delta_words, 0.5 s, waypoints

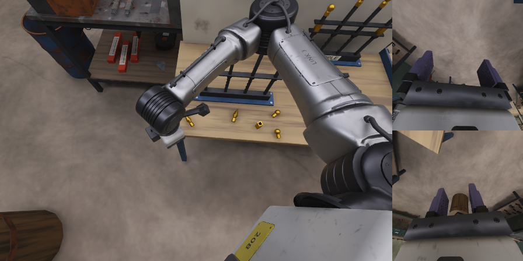R -78 496 184, -5 100 8, 55 9 -83, 45. L -428 578 -280, 0 100 0, 71 0 71, 94. Base. Head -45 69. Camera 851, 0 93 37, 100 0 0

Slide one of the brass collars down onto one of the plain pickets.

R left 3 down 116 away 157 tipaway 15 ccw 21 tipright 14 L right 0 B500500500 E501500
